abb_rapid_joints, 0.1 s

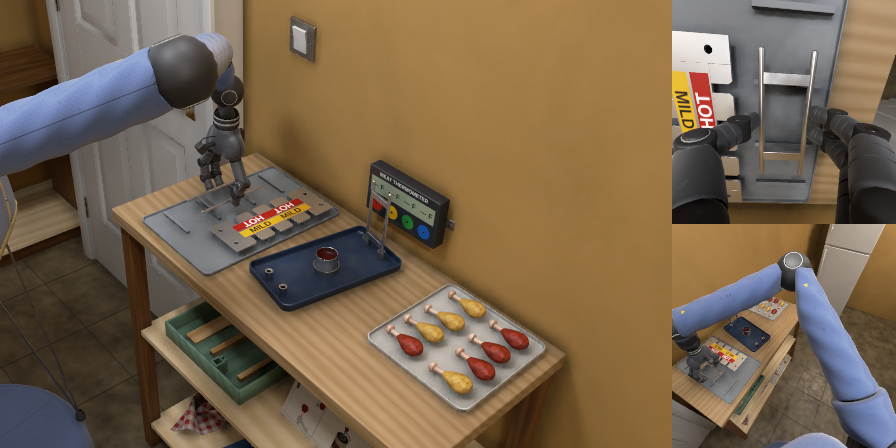R joints 115 2 -110 101 -67 23 62, 645 185 48, -4 -1 -100, -61 80 2, 62, tips 0 -42 176, 15 41 178, -15 42 178. Torso joints 575. Base. Camera 700 -1428 1103, 11 81 -58, 99 -9 6
MoveAbsJ [114.9,2.1,-109.6,101.5,-66.9,22.6,61.9], vmax, fine, tool0;
g_MoveTo 61.5;
Set_thumb [0.0,-42.3,176.2];
Set_index [15.2,41.5,177.9];
Set_middle [-15.2,41.8,177.9];
Set_torso [574.7];
Set_base [0.0,0.0,0.0];

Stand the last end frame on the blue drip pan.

MoveAbsJ [117.4,7.2,-108.0,106.9,-65.3,19.7,64.0], vmax, fine, tool0;
g_MoveTo 46.5;
Set_thumb [0.0,-17.8,170.3];
Set_index [15.2,21.7,174.0];
Set_middle [-15.2,22.1,174.0];
Set_base [0.0,0.1,0.0];
